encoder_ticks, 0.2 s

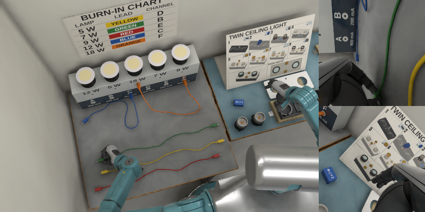R joints 24 33 -8 132 29 -105 27, 443 -271 154, -8 0 -100, 100 0 -8, 96, tips 15 -12 123, 21 106 124, 4 106 125. L joints 18 73 -50 110 -3 -67 54, 411 523 13, -2 67 -74, -100 -3 0, 0, tips 15 -36 122, 17 -59 124, 7 -43 65. Torso joints 280. Base. Camera 63 342 1445, 35 -9 -93, -27 -96 -1
2321,2419,1960,3544,2381,852,2360,96,15,-12,123,21,106,124,4,106,125,2249,2883,1482,3297,2009,1291,2657,0,15,-36,122,17,-59,124,7,-43,65,280,0,0,2048

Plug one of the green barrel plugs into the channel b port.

2323,2419,1958,3543,2381,850,2360,96,15,-12,123,21,106,124,4,106,125,2249,2880,1481,3292,2013,1296,2656,0,18,-55,115,20,-39,115,7,-44,64,280,0,0,2048
